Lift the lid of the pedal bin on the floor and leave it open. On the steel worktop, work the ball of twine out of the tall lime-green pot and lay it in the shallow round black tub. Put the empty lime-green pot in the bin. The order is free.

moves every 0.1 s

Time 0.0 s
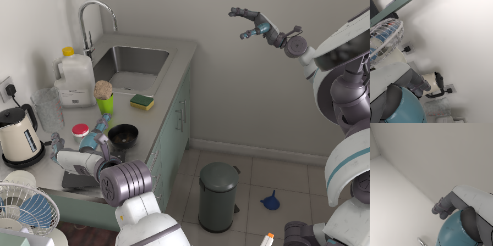C538 R556634588404490475480465591119t521486652i530630654m506630655e696702519 L437636419486500599591462513119t521513652i530370654m506370654e526690292

hold
R500504502500501500500t500503501i500497501m500496500
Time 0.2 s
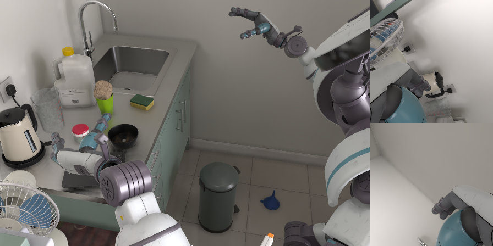C538 R556634588404490475480465591119t521486652i530630654m506630655e696702519 L437636419486500599591462513119t521513652i530370654m506370654e526690292

R501509505501503500500t500507501i500493501m500493500
R502518510501506499500t500510501i500490501m500490500
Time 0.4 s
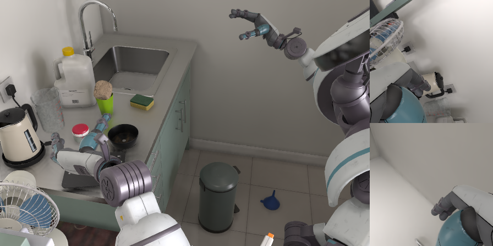C538 R556636589403490478483464592113t521491653i530624655m506625654e696703518 L437636419486500599591462513119t521513652i530370654m506370654e526690292

R504526515502509499500t500511500i500490500m500489500e505503490
R505537519503512498500t500510500i500490500m500489500e492521480
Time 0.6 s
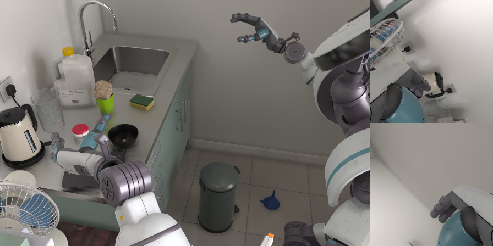C538 R557641592402491483487463592102t522497653i530619655m506620654e697703516 L437636418486500599591462513119t521513652i530370654m506370654e526690292

R507547522504514497500t500510500i500490500m500489500
R508555522504515496500t500511500i500489500m500489500e489525471
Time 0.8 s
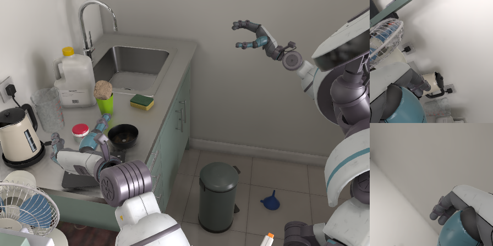C538 R559653598400494495498460592086t522504653i530611655m506611654e695709511 L437636419486500599591462513119t521513652i530370654m506370654e526690292

R510559521505515496500t500512500i500490500m500489500e492522471
R511560517507515495500t500512500i500490500m500489500e497515475
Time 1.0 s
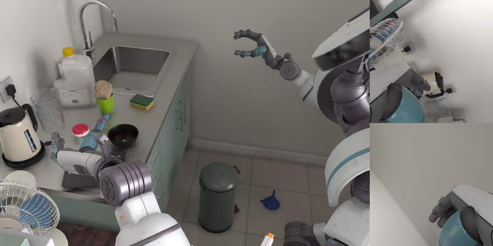C538 R561666603400497506507456590072t522512653i530604655m506604655e693713505 L437636418486500599591462513119t521513652i530370654m506370654e526690292

R512562515508515493500t500504500i500498500m500499500e503507480
R512562512509513492500t501514499i500491499m500495499e506501485
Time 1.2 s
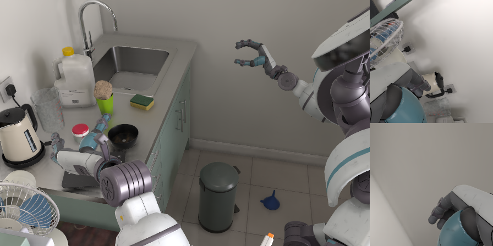C538 R563679607401501517514450585066t522516653i530601655m506602655e695714501 L437636418486500599591462513119t521513652i530370654m506370654e526690292

R512562509509512492500t500499500i500498500m500498500e506500488
R511562504509511491500t499500500m500499500
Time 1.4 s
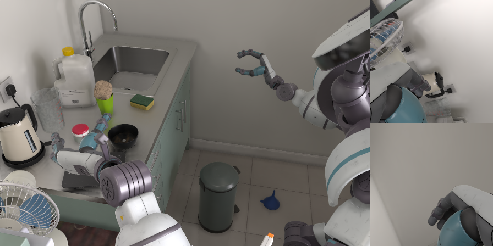C538 R566692608403505525518443580058t522520653i530598655m506599654e696714499 L437636418486500599591462513119t521513652i530370654m506370654e526690291

R511563501510509491500t499496500i500501500m500499500
R510563498511507490500m500499500
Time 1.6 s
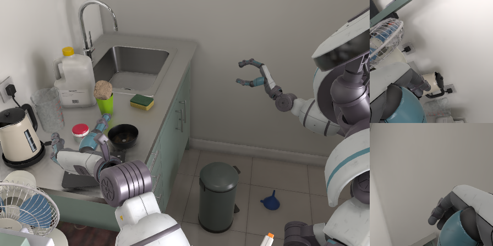C538 R568706609406509532519436574061t521517653i530598655m506600654e697714497 L437636418486500599591462513119t521513652i530370654m506370654e526690292

R510563495512506489500
R509563490512505489500
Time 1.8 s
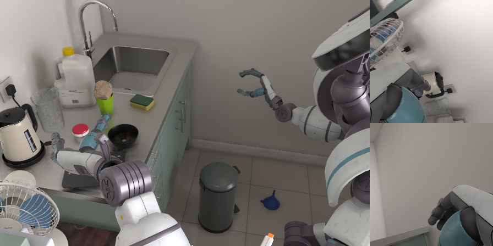C538 R571719608408513537517428567061t521517653i530598654m506599654e697714496 L437636419486500599591462513119t521513652i530370654m506370654e526690292

R508563486513503488500
R507562483513500488500
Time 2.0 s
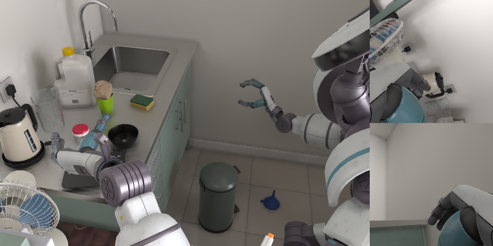C538 R572733604410517541512420559061t521517653i530598654m506599654e697714496 L437636418486500599591462513119t521513652i530370654m506370654e526690292

R507561481512498488500
R506559478512497488500
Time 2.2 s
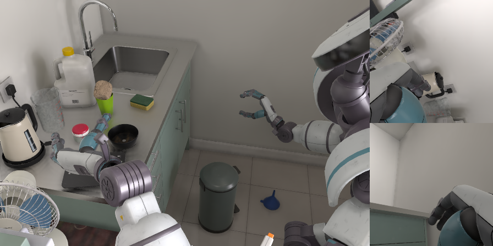C538 R574746600411521541504415552061t521517653i530598654m506599654e697714496 L437636419486500599591462513119t521513652i530370654m506370654e526690292

R506558475512495488500e498497511
R506556472512493489500
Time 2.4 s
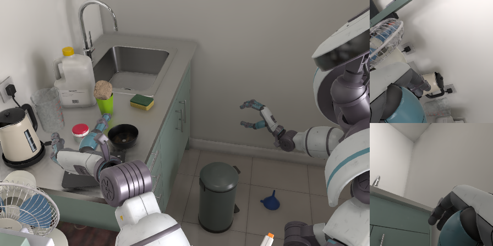C538 R575758595412524540495410544061t521517653i530598654m506599654e696714498 L437636418486500599591462513119t521513652i530370654m506370654e526690292

R507556470511491489500
R507554467510489489500
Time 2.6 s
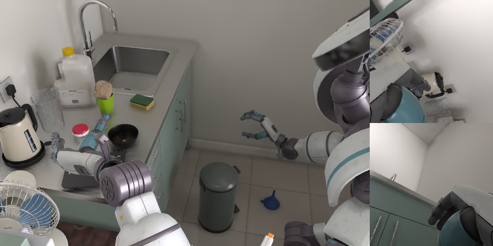C538 R577767589412527538488408537061t521517653i530598654m506599654e695714500 L437636419486500599591462513119t521513652i530370654m506370654e526690292

R508552466510488489500
R510550464509486490500
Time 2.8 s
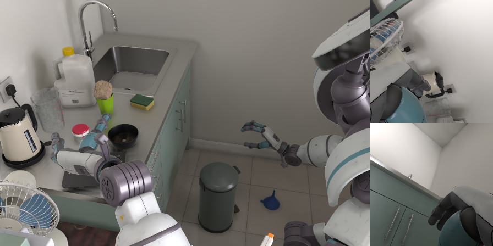C538 R579781580411532532476407527061t521517653i530598654m506599654e694714502 L437636418486500599591462513119t521513652i530370654m506370654e526690292

R513549463508485490500
R515545463506484491500
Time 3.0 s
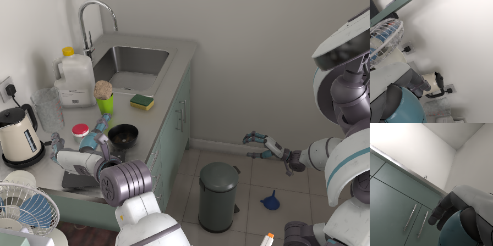C538 R582791571410536524468407518061t521517653i530598654m506599654e692714504 L437636419486500599591462513119t521513652i530370654m506370654e526690292

R517542463505484492500
R517535467504485493500
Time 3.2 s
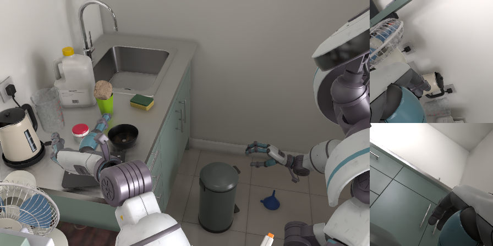C538 R586800563410540516462408510061t521517653i530598654m506598654e690715507 L437636419486500599591462513119t521513652i530370654m506370654e526690292

R516528473503487494500
R512519480501490496500
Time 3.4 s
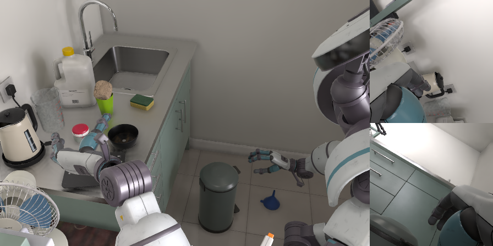C538 R589805557410543509458410505061t521517653i530598654m506598654e689715508 L437636419486500599591462513119t521513652i530370654m506370654e526690292

R508512487500493497500
R504506494500496498500
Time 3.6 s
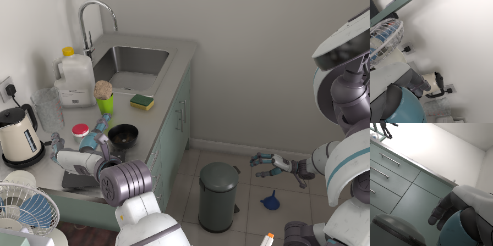C538 R591808555410544505456410503061t521517653i530598654m506598654e688715509 L437636419486500599591462513119t521513652i530370654m506370654e526690292

R501502499500498499500
hold
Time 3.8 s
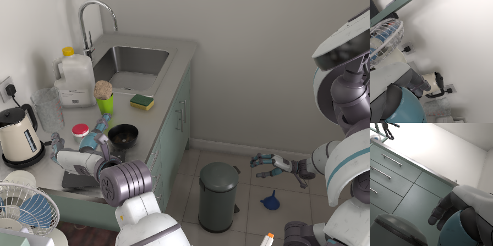C538 R591808555410544504456410503061t521517653i530598654m506598654e688715510 L437636419486500599591462513119t521513652i530370654m506370654e526690292

hold
R499500500
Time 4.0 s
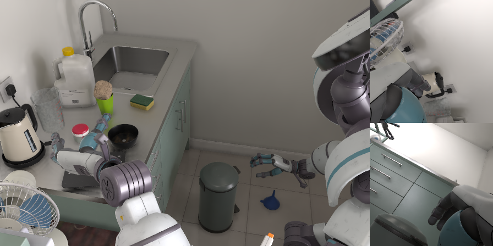C538 R591808555411544504456410503061t521517653i530598654m506598654e687715510 L437636419486500599591462513119t521513652i530370654m506370654e526690292

R493499501
R485499502
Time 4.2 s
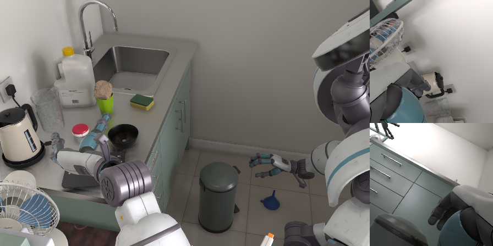C538 R589808555411544504456410503061t521517653i530598654m506598654e687715510 L437636418486500599591462513119t521513652i530370654m506370654e526690292

R475499504
R468499505
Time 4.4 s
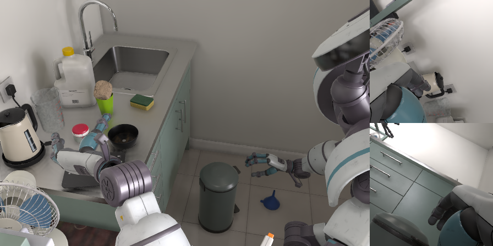C538 R583808556411544504456410503061t521517653i530598654m506598654e685716511 L437636419486500599591462513119t521513652i530370654m506370654e526690292

R468498505
R472498503
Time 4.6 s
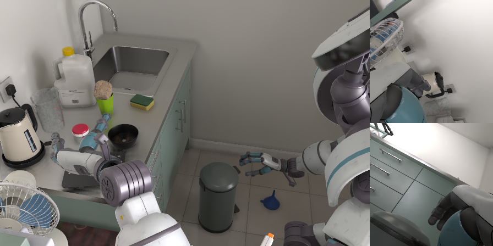C538 R577807557411544504456410503061t521517653i530598654m506598654e682717512 L437636419486500599591462513119t521513652i530370654m506370654e526690292

R475499502
R477499502 L500500500
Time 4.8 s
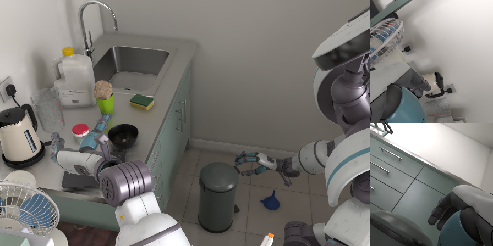C538 R571807557410544504456410503061t521517653i530598654m506598654e680718513 L437636418486500599591462513119t521513652i530370654m506370654e526690292

R482499501
R486499501
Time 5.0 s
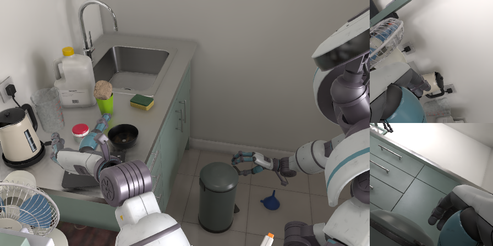C538 R568807557411544504456410503061t521517653i530598654m506598654e678719513 L437636419486500599591462513119t521513652i530370654m506370654e526690292

R490498501500501499500
R492495501
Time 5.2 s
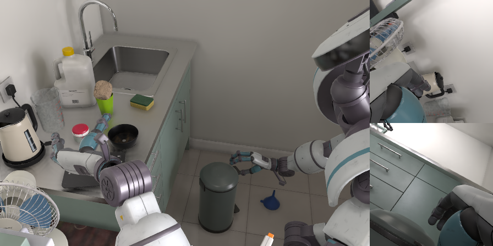C538 R566806557411545505455411503061t521517653i530598654m506598654e677720513 L437636419486500599591462513119t521513652i530370654m506370654e526690292

R496492500500500499500
R498488500500500498500
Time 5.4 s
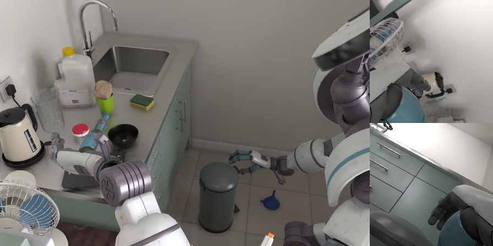C538 R565805557411546505454411503061t521517653i530598654m506598654e678719513 L437636419486500599591462513119t521513652i530370654m506370654e526690292

R498485500500501497500
R496479500499501497500
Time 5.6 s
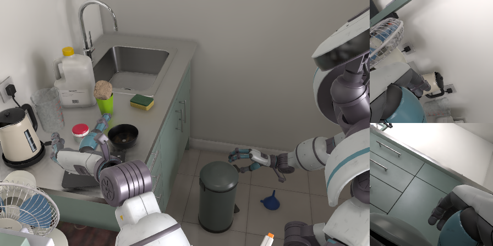C538 R564801557413548506452412504062t521516653i530598654m506598654e682716514 L437636419486500599591462513119t521513652i530370654m506370654e526690292

R492472498498501495500t500502500
R486464496498502492500
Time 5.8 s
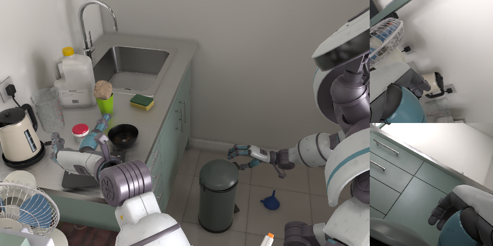C538 R562795557415552505448415506062t521516653i530598654m506598654e687712515 L437636419486500599591462513119t521513652i530370654m506370654e526690292

R479458493498502490500t501503500
R474455491498502490500t502504501
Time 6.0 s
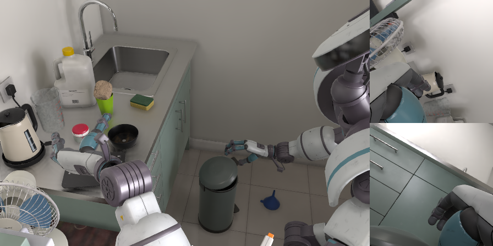C538 R558787555420559506441419508063t519515653i530598654m506598654e693706516 L437636419486500599591462513119t521513652i530370654m506370654e526690292

R470456490498503490500t503505501
R468458489497503489500t504505501
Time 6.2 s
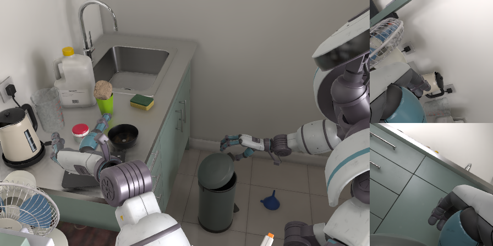C538 R552778553425566507435425510061t519517653i530598654m506598654e698702518 L437636419486500599591462513119t521513652i530370654m506370654e526690292

R464461487497502489500t504505500
R461465486497502490500t504504500
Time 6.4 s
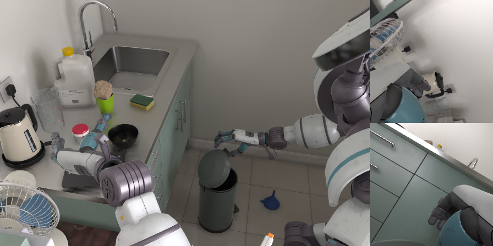C538 R545770550431572506429431513060t521518653i530598654m506598654e699699520 L437636419486500599591462513119t521513652i530370654m506370654e526690292

R458471485498503490500t504503500
R456475484498503490500
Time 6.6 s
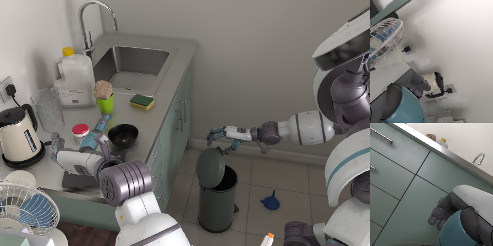C538 R536765547437578506424437515059t523519654i530598654m506598654e696700521 L437636419486500599591462513119t521513652i530370654m506370654e526690292

R455480483498503490500
R457486484497502490500t500502500
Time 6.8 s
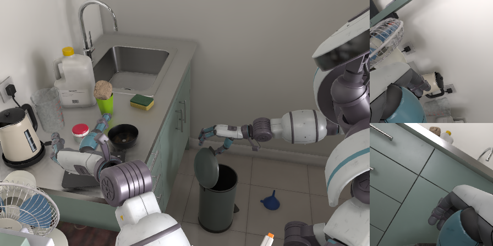C538 R527761543443582506420443518059t524519654i530598654m506598654e691705522 L437636419486500599591462513119t521513652i530370654m506370654e526690292

R464491486498502492500t499502500
R472495489499501494500t499501500
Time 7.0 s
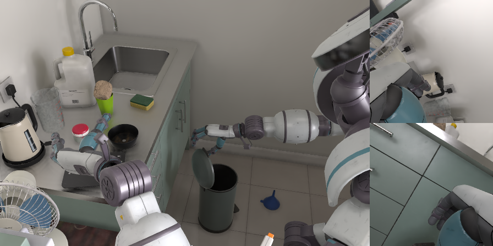C538 R522760541448585506417448519059t524519654i530598654m506598654e684709523 L437636419486500599591462513119t521513652i530370654m506370654e526690292

R480497492499501496500t499501499
R486499494499501497500t499500499
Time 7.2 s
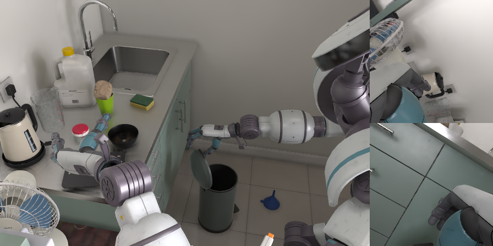C538 R517760539451587505415451521058t523519653i530598654m506598654e679712523 L437636419486500599591462513119t521513652i530370654m506370654e526690292

R493500497t498499500
hold
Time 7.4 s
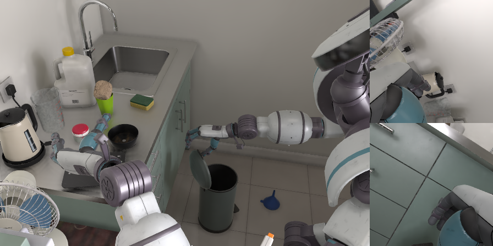C538 R515760538452587505415452521059t522519653i530598654m506598654e677714522 L437636419486500599591462513119t521513652i530370654m506370654e526690292

hold
Rt500499500
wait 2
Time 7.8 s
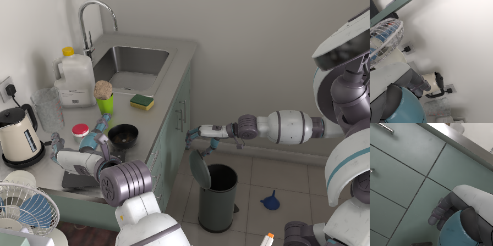C538 R516760538452587505415452521060t521518653i530598654m506598654e677714522 L437636419486500599591462513119t521513652i530370654m506370654e526690292

R500494499501501500500t500497500i500503500m500503500
R501486498501502499500t500493500i500507500m500507500
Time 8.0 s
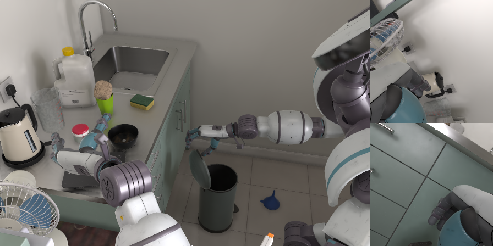C538 R516759538452587506415452521061t521517653i530598654m506599654e678714522 L437636419486500599591462513119t521513652i530370654m506370654e526690292

R501474497503504499500t500490500i500510500m500510500
R501464496504506499500t500489500i500511500m500511500
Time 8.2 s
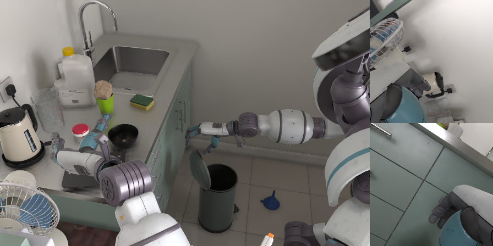C538 R516754538453588509415452522072t521512653i530604655m506605654e678715520 L437636419486500599591462513119t521513652i530370654m506370654e526690292

R501454494503506500500t500489500i500511500m500511500
R500447494502506500500m500507500
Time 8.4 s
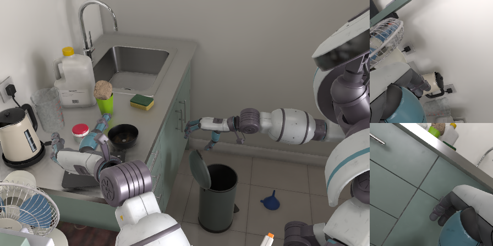C538 R516745537453587513416451525086t521505653i530612655m506612654e678718516 L437636419486500599591462513119t521513652i530370654m506370654e526690292

R499445493501505500500
R498444492500504500500
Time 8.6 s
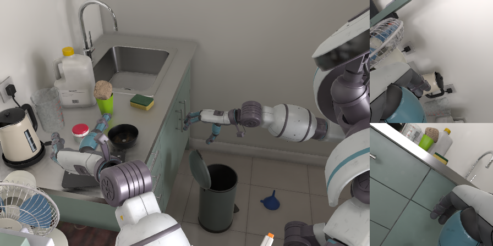C538 R516733535454587515417451528093t521501653i530615655m506615654e676720515 L437636419486500599591462513119t521513652i530370654m506370654e526690292

R496444493500504500500
R494445492500504499500
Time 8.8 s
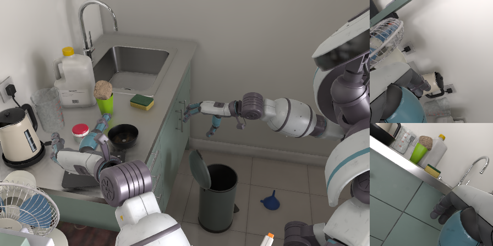C538 R515721534454587516418451530094t521501653i530615655m506615654e672720517 L437636419486500599591462513119t521513652i530370654m506370654e526690292

R492445491500503500500
R490445490500502500500
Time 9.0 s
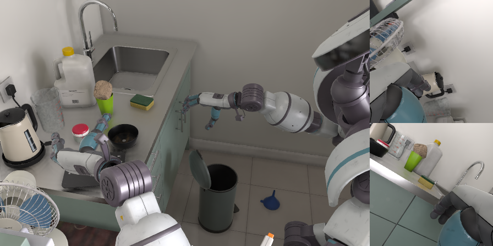C538 R514710532455587518419452533094t521501653i530615655m506615654e665721520 L437636419486500599591462513119t521513652i530370654m506370654e526690292

R487447490
R483447490500501499500
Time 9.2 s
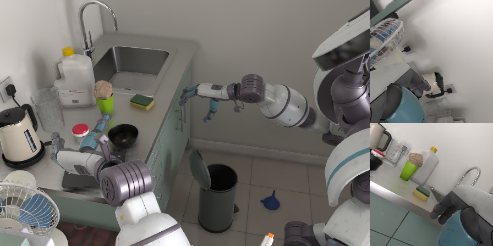C538 R512698530455587518419452533094t521501653i530615655m506615654e656721526 L437636419486500599591462513119t521513652i530370654m506370654e526690292

R478449490
R474451491500499499500
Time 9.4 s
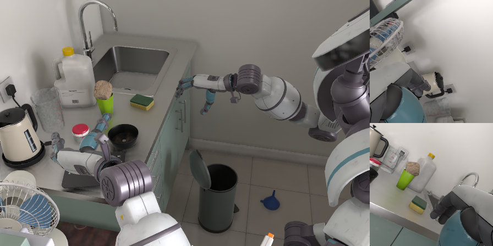C538 R507687528456588518419452534094t521501653i530615655m506615654e643720532 L437636419486500599591462513119t521513652i530370654m506370654e526690292

R470454492500497499500
R466456492499496499500
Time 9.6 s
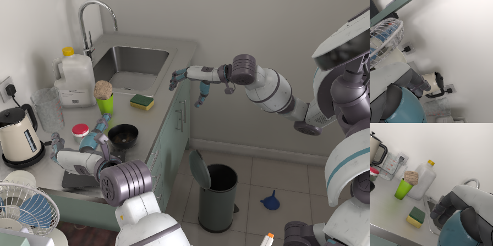C538 R501678526456588518418453533094t521501653i530615655m506615654e629716539 L437636419485500599591462513119t521513652i530370654m506370654e526690292

R461459493499495499500
R457463494499494499500
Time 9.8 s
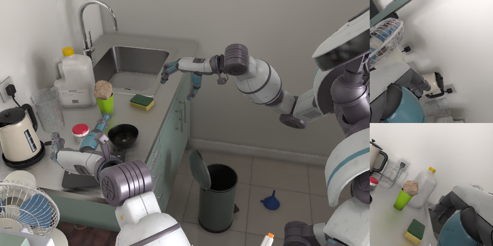C538 R493669525457589516417454530094t521501653i530615655m506615654e615711544 L437636419485500599591462513119t521513652i530370654m506370654e526690292

R454467496499493498500
R451472497499492498500
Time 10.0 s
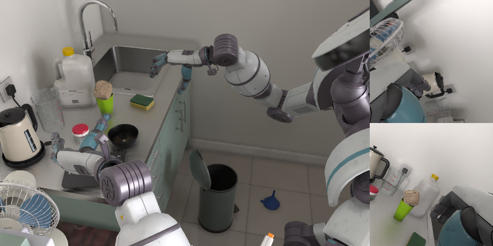C538 R484662524458590514414456527094t521501653i530615655m506615654e602706547 L437636419485500599591462513119t521513652i530370654m506370654e526690292

R448477498499492497500
R446481498498491497500
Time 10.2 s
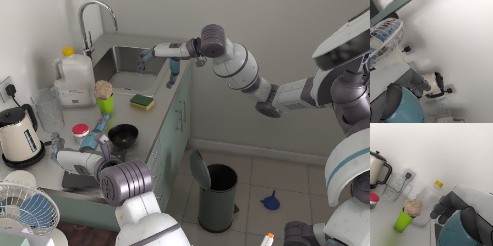C538 R473657523460591511412458522094t521501653i530615655m506615654e590701548 L437636419485500599591462513119t521513652i530370654m506370654e526690292

R444485499498491496500
R444488501499490496500
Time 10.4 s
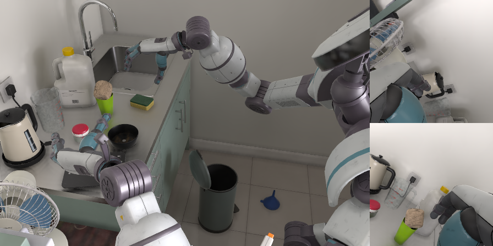C538 R462653523463592507409462517094t521501653i530615655m506615654e579695547 L437636419485500599591462513119t521513652i530370654m506370654e526690292

R444492501499490497500
R445495502499491498500
